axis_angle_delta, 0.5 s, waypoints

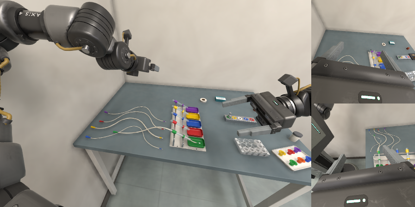R 486 -101 286, -24 90 -37, 95 29 10, 110. L 606 260 366, 90 0 -43, -2 -100 -3, 110. Camera 132 31 544, 76 28 -58, 35 -94 0

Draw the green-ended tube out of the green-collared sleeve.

left position: -0.2 -1.0 -1.7; rotation: 0.73 0.08 -0.68 5.5; gripper: 7.0
